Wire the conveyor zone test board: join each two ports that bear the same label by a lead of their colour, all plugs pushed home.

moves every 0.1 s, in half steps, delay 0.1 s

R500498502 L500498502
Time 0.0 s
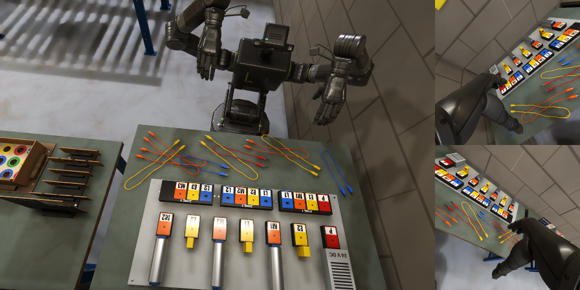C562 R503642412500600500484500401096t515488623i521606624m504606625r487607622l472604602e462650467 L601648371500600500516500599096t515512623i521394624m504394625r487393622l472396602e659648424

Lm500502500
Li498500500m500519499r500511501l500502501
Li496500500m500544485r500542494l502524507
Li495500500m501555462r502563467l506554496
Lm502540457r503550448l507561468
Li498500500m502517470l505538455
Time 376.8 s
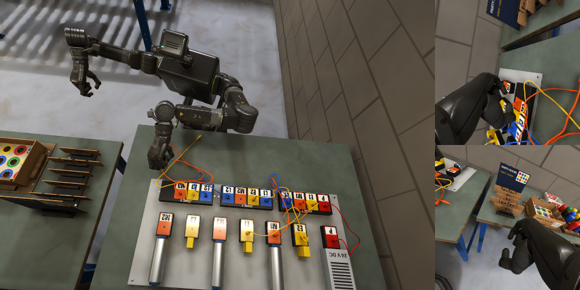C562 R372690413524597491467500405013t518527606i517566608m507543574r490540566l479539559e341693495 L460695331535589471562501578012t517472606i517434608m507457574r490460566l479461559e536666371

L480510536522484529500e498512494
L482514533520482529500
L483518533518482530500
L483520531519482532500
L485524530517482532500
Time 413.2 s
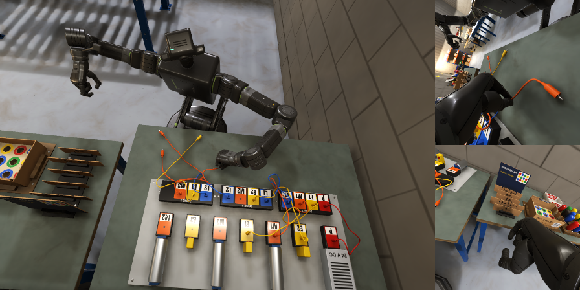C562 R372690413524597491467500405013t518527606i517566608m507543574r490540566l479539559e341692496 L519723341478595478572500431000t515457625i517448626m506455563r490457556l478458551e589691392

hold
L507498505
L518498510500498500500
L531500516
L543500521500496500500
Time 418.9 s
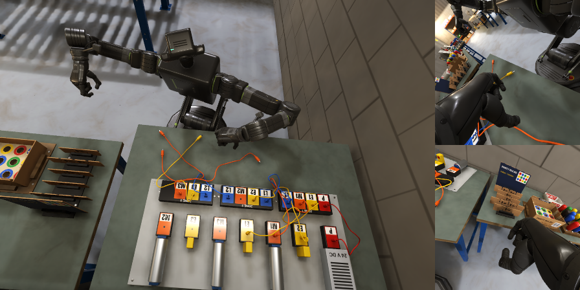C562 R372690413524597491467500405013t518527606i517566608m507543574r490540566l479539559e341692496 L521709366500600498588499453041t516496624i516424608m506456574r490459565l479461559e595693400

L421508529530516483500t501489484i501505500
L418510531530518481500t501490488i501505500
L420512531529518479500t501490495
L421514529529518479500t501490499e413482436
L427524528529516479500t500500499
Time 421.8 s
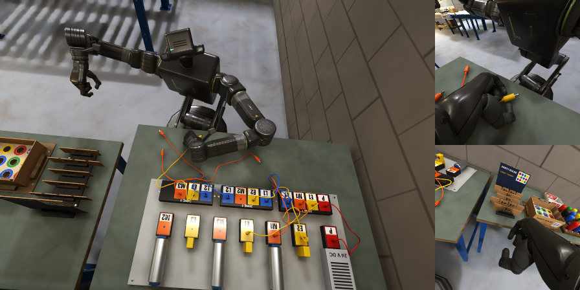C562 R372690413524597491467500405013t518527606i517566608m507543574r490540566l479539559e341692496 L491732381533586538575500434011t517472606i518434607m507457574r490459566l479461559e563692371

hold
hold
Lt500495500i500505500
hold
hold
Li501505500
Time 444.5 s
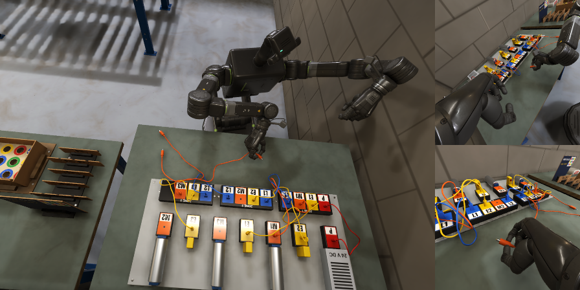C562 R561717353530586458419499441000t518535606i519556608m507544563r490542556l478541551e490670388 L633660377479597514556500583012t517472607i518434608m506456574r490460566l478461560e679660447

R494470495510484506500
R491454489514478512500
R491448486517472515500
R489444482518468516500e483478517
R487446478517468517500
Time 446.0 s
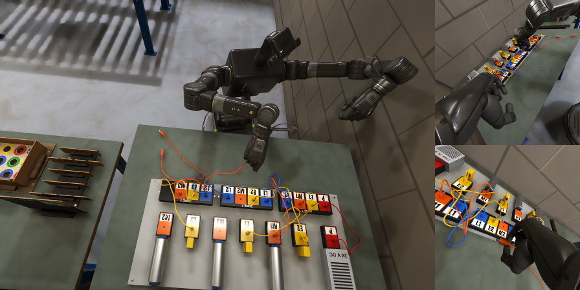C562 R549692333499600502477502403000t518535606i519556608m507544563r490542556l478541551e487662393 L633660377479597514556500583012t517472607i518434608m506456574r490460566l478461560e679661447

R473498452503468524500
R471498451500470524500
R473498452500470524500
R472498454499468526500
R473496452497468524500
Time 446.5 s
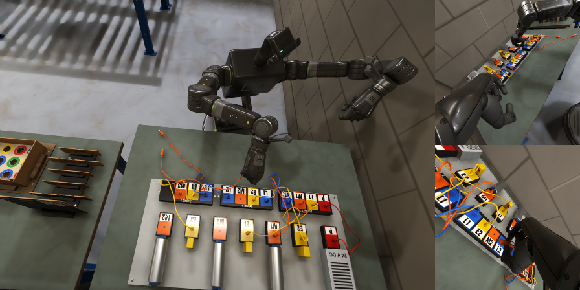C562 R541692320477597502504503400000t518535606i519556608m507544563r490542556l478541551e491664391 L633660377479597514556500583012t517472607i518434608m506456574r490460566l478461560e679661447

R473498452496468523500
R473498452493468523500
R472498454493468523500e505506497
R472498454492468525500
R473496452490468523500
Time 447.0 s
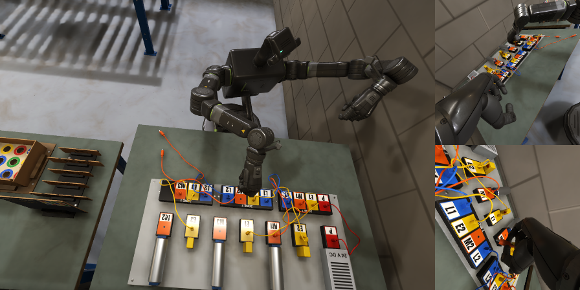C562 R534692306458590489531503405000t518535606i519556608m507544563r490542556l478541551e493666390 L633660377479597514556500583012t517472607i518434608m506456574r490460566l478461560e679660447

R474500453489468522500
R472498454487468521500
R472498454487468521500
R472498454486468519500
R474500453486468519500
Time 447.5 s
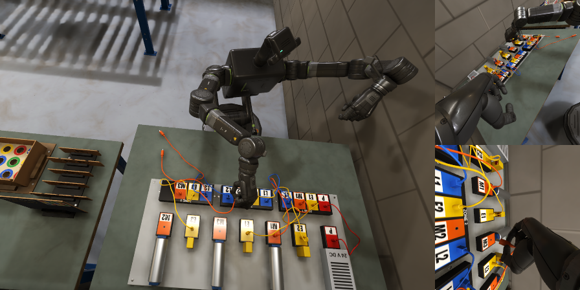C562 R527691293447578467556504417000t518535606i519556608m507544563r490542556l478541551e492669388 L633660377479597514556500583012t517472607i518434608m506456574r490460566l478461560e679660447

R472498454484468518500
R472502454483466517500
R472504454481466515500
R473512455481468515500
R475516459478468516500
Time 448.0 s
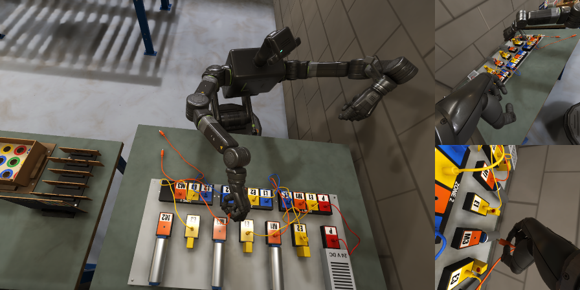C562 R520691279449563442577504437000t518535606i519556608m507544563r490542556l478541551e488675387 L633660377479597514556500583012t517472607i518434608m506456574r490460566l478461560e679660447

R478528465480468514500
R480534469479470511500e476538500
R486542480485478508500
R492540493490486505500
R499532502
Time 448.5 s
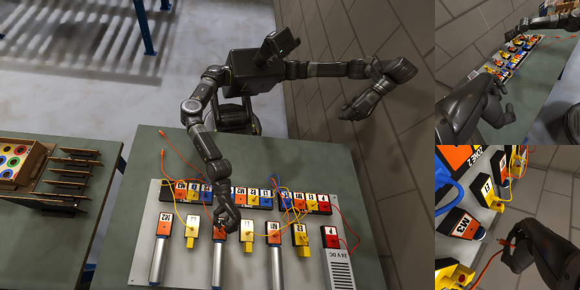C562 R515699269460547421590505457000t518535606i519556608m507544563r490542556l478541551e482683387 L633660377479597514556500583012t517472607i518434608m506456574r490460566l478461560e679660447

R500518503
R500506503
R500502503500500500500
R500498503
hold
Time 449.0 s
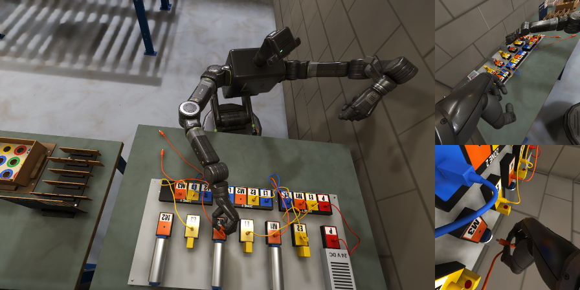C562 R515704268462545419592505460000t518535606i519556608m507544563r490542556l478541551e480687387 L633660377479597514556500583012t517472607i518434608m506456574r490460566l478461560e679660447

hold
hold
hold
R500496506
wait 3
R502524504
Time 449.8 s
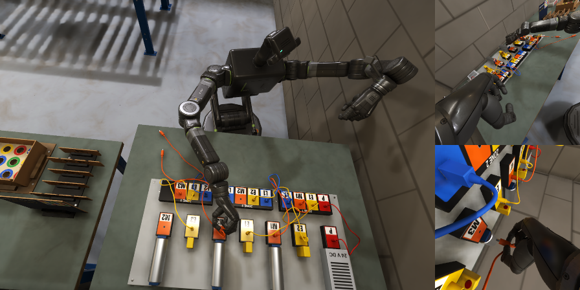C562 R515704268462545419592505460000t518535606i519556608m507544563r490542556l478541551e480687387 L633660377479597514556500583012t517472607i518434608m506456574r490460566l478461560e679660447

R503548503
R502552501
R502536501
R502522504t503524483i505476482m500501500r499501500l500501500
R500512506
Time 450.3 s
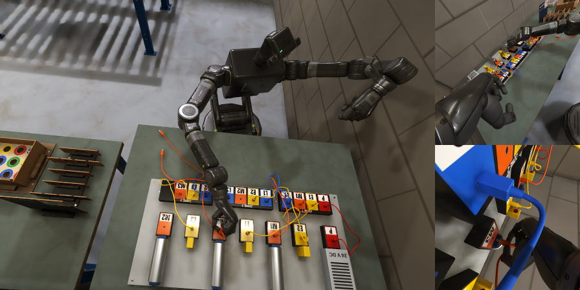C562 R516714268462545419592505460000t518535606i519556608m507544563r490542556l478541551e479691386 L633660377479597514556500583012t517472607i518434608m506456574r490460566l478461560e679660447

R499506504
R500506503
R500504503
hold
hold
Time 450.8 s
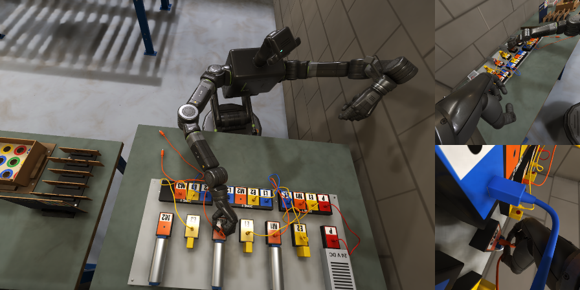C562 R516715268462545419592505460001t517535606i519556608m507545563r490543556l478542551e478692386 L633660377479597514556500583012t517472607i518434608m506456574r490460566l478461560e679660447

hold
hold
R500506503
R500510503
hold
hold
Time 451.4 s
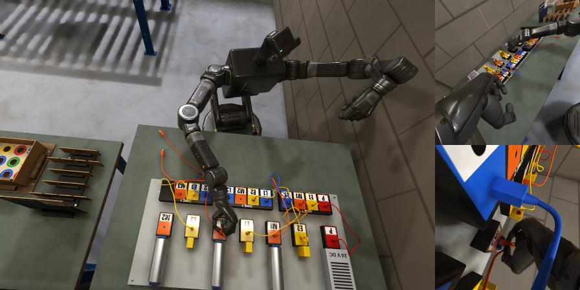C562 R516716268462545419592505460000t516535606i519557608m507545563r490543556l478542551e478692386 L633660377479597514556500583012t517472607i518434608m506456574r490460566l478461560e679660447

hold
hold
hold
hold
R495510506
R491514511
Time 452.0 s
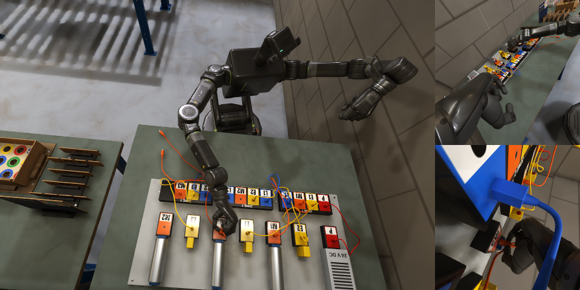C562 R516716268462545419592504460000t516535606i519557608m507545563r490543556l478542551e479692386 L633660377479597514556500583012t517472607i518434608m506456574r490460566l478461560e679660447

R491518508
R492522506
R493528505
R492532503e501506499
hold
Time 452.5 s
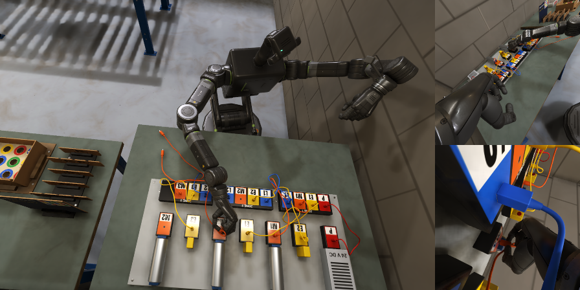C562 R516717269463544418592503460000t515536606i518557609m507545563r490543556l478542551e477693387 L634660377478597514556500583012t517472607i518434608m506456574r490460566l478461560e679660447

hold
R490528502
hold
hold
R486530504
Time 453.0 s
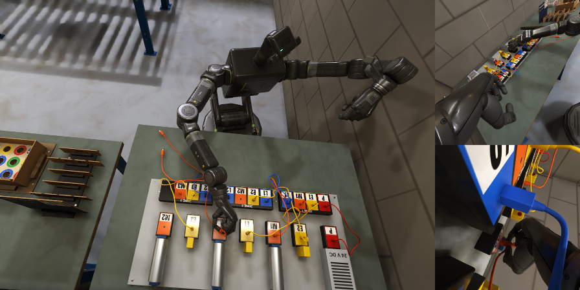C562 R516717269463544418592503460000t513536606i518557609m507545563r490543556l478542551e477692387 L634660377478597514556500583012t517472607i518434608m506456574r490460566l478461560e679661447

R483530507
R483532507
R485526505
hold
hold
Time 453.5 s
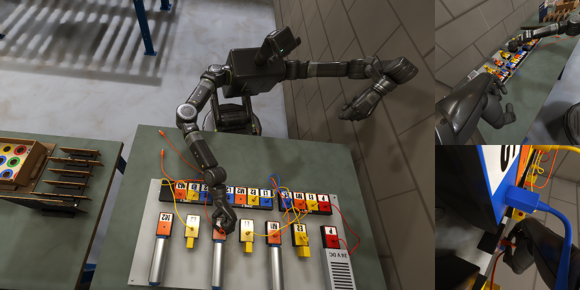C562 R516718270464544418592503461000t514536606i518558609m507545563r490543556l478542551e476693387 L634660377478597514556500583012t517472607i518434608m506456574r490460566l478461560e679660447

hold
R495512503501500501500t506520488i505477484r500501499
R500498503500500500500t505516491i504480488l500500499
R500492503t505513493i503484490
R499488504t504511494i503486492
Rt503510495i502487493
Rt502509496i502489494
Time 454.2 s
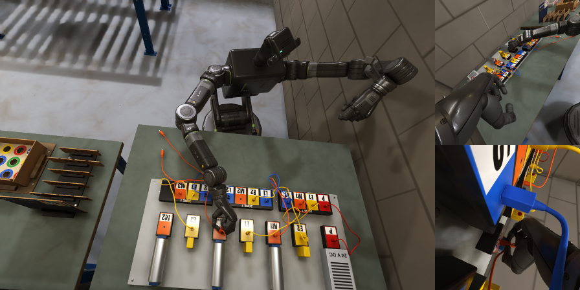C562 R516717270464545418592502460001t516535606i519557609m507545563r490544555l478542550e476692387 L633660377479597514556500583012t517472607i518434608m506456574r490460566l478461560e679661447

R499492504t501509496
Rt500508496i501490495
hold
Ri501491495l501500501
Rt500508496
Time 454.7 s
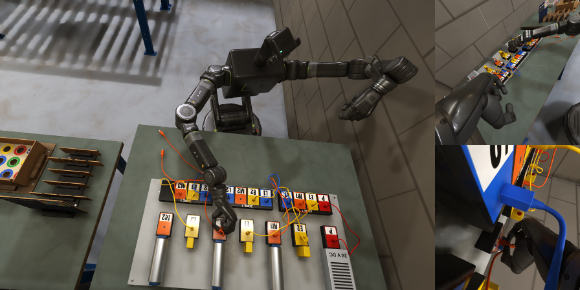C562 R516717270463544418592503460002t517534607i519557610m507545563r490544555l478542550e476692388 L633659377479597514556500583012t517472607i518434608m506456574r490460566l478461560e679660447

Rt500504498i501495498
Rt499500500i499500500l500500499
R500498503t500499500i499501500
R500498503t500499499i500501499
R504496511t500498500i500502499
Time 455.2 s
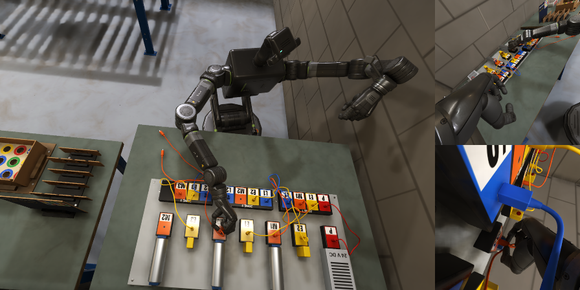C562 R516716270464544418592502461004t517533608i519558611m507545563r490544555l478542550e476692388 L633659377479597514556500583012t517472607i518434608m506456574r490460566l478461560e679660447

R512486526t500497500i500502499
R515462543503500500500t499492501i498509499m500499504r500498504l500500503
R518436558504500498500t500495500i499507498m500498507r500499504l501497504
R513416564512502495500t500499499i499504499m500498507r500498506l501498504
R503412564523506489500m499500506r500499503l501498505e488446519
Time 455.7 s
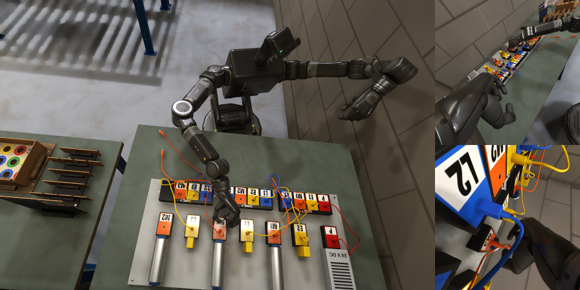C562 R518709277464545418592503461014t517526608i518566609m507544566r490542558l478541552e471688390 L633660377479597514556500583012t517472607i518434608m506456574r490460566l478461560e679660447

R492424570533506484500m499500505r500497504
R484448585537506482500r500498503l500499504
R479468596537506482500m500500502r500499503l500500502
R475482601537506482500l501500502
R475488604537506482500l501500501e460492534
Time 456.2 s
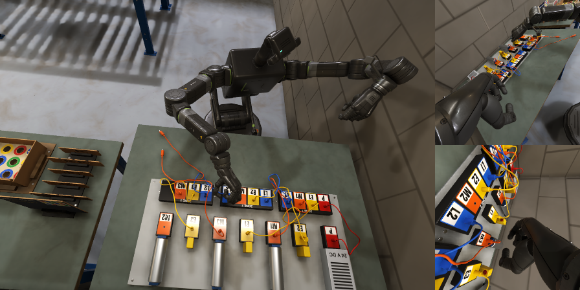C562 R517694297468569435590502457012t517528606i517566608m506543574r490539564l478539558e464678397 L633660377479597514556500583012t517472607i518434608m506456574r490460566l478461560e679660447

R477492605537506482500r500501501e460492537
R477492605536506481500e460496537
R478494603537506479500e462504534
R478490603537506479500e464504535
R477492605537506479500
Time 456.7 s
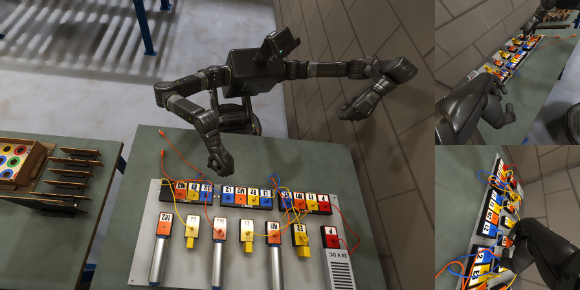C562 R511692325479590461588501453012t517528606i517566608m506543574r490540566l479539559e453677407 L633660377479597514556500583012t517472607i518434608m506456574r490460566l478461560e679660447

R475494604537506479500
R477492602536506481500
R477492605536506481500
R478492603535506478500
R478492603535508478500e465520549
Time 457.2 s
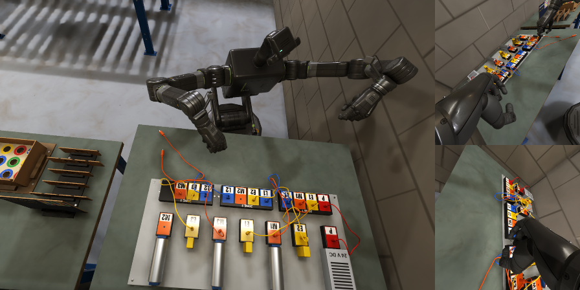C562 R506691353494599491586501449012t517528606i517566608m506543574r490540566l479539559e443681417 L633660377479597514556500583012t517472607i518434608m506456574r490460566l478461560e679660447

R477492602535506478500
R479494593531506480500
R485496572525504484500
R490496547516502490500
R497496521
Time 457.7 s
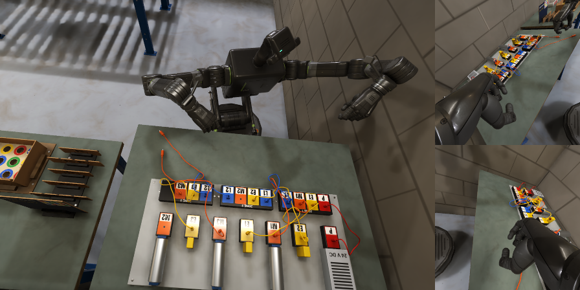C562 R501690378512598518584500445012t517528606i517566608m506543574r490540566l479539559e435688429 L633660377479597514556500583012t517472607i518434608m506456574r490460566l478461560e679661447

R500498506504500498500
hold
hold
hold
hold
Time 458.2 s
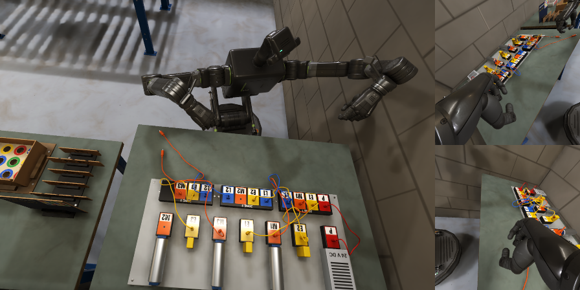C562 R501690380514597522584500445012t517528606i517566608m506543574r490540566l479539559e434689430 L633660377479597514556500583012t517472607i518434608m506456574r490460566l478461560e679661447

R502498501
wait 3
B500496499
B500488496
B500479494
B500471491
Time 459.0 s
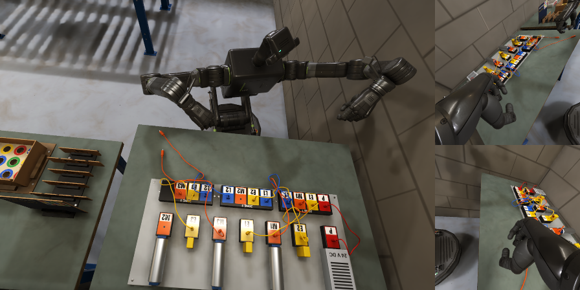C562 R498689380514597522583500444012t517528606i517566608m506543574r490540566l479539559e432689430 L630660376478597514556501583012t517472607i518434608m506456574r490460566l478461560e677661446

B500463489
B500456486
B500450484
B499444482
B499440482
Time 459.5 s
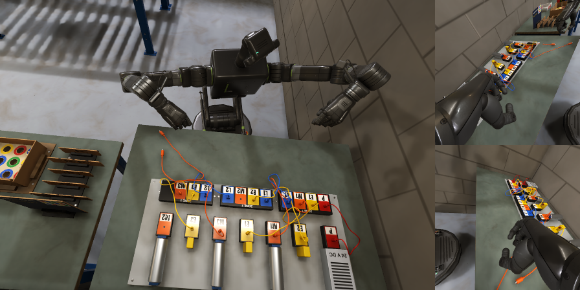C562 R469690379515597521580500440012t517528606i517566608m506543574r490540566l479539559e408689432 L601660368479597515560500580012t517472607i518434608m506456574r490460566l478461560e654661437

B499436481
B499433479
B499431478
B499430478
B499431478
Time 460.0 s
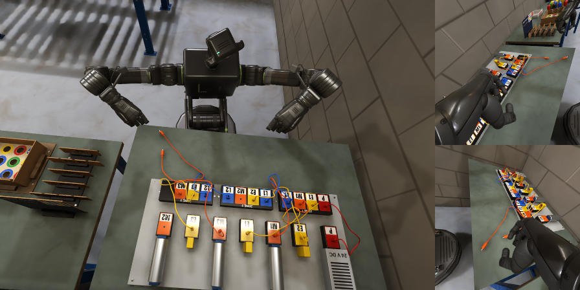C562 R425690380517597520575500434012t517528606i517566608m506543574r490540566l479539559e370689438 L556660359481597517566500575012t517472607i518434608m506456574r490460566l478461560e615661424

B499432478
B499435480
B500437481
R502498501 B500442482
B500447483
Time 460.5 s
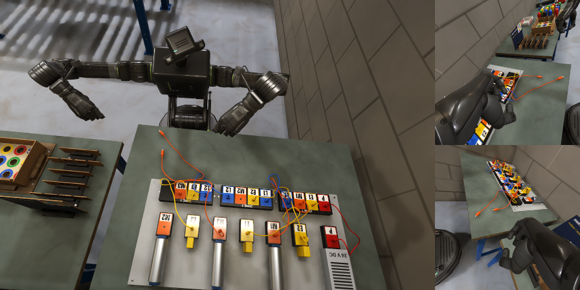C562 R381690385519597518570500429012t517528606i517566608m506543574r490540566l479539559e330689447 L510660354482597518572500570012t517472607i518434608m506456574r490460566l478461560e573661414

B499454486
B499461488
B500469490
B500476492
B500484495
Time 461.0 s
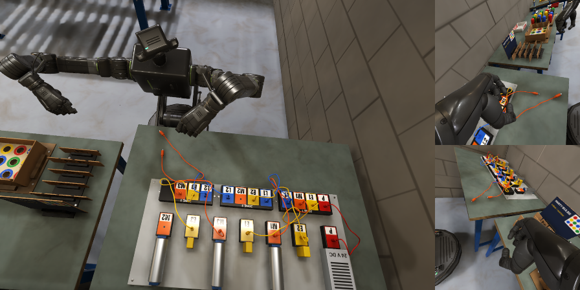C562 R354690390520597517567500425012t517528606i517566608m506543574r490540566l479539559e304689454 L482659353483597519575500566012t517472607i518434608m506456574r490460566l478461560e546661409

hold
hold
hold
hold
hold
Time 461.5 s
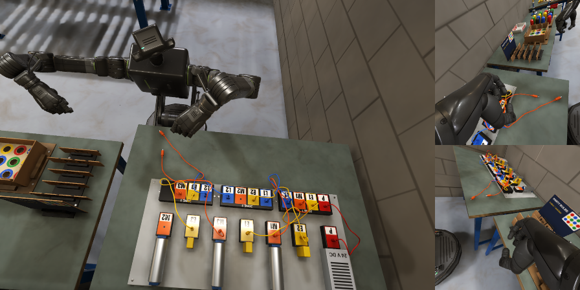C562 R352689390519597517566500425012t517528606i517566608m506543574r490540566l479539559e300689455 L479660353483597519575500566012t517472607i518434608m506456574r490460566l478461560e541661409

hold
hold
hold
L482534522503500504500
L459568542506500505500
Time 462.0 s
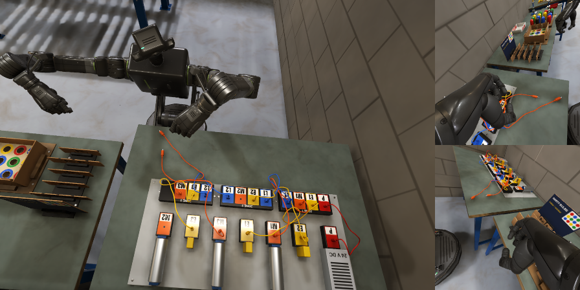C562 R351690390520597517566500425012t517528606i517566608m506543574r490540566l479539559e300689456 L478660353483597519575500566012t517472607i518434608m506456574r490460566l478461560e541661408

L449588553508500506500
L449586553509498509500e536538513
L449588553511498510500e533536514
L449586553511498510500e523534507
L450584551509500509500e520532505
